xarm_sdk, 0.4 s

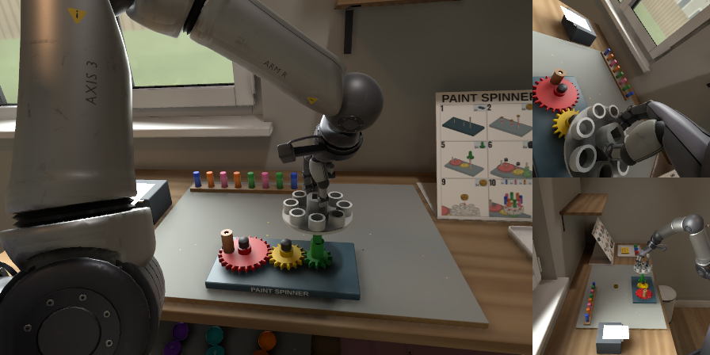R 287 -455 169, 0 -1 -100, 99 -13 0, 30, tips 13 18 105, 20 60 105, 5 60 105, -9 36 47. Base. Camera -146 -245 435, 87 -25 -43, -30 -95 -6
arm.set_servo_cartesian([287.2, -455.4, 169.4, 180.0, 0.8, 82.5])
arm.set_gripper_position(312)
arm.move_thumb(12.8, 17.9, 104.6)
arm.move_index(20.0, 60.0, 105.0)
arm.move_middle(5.1, 60.2, 105.4)
arm.move_ring(-9.1, 36.4, 46.6)
base.move(0.0, 0.0, 0.0)

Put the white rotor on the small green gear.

arm.set_servo_cartesian([285.2, -454.1, 140.3, 180.0, 1.7, 81.8])
arm.set_gripper_position(154)
arm.move_thumb(13.8, 32.9, 101.5)
arm.move_index(19.1, 53.3, 103.4)
arm.move_middle(5.0, 52.4, 103.1)
arm.move_ring(-8.6, 36.0, 46.9)
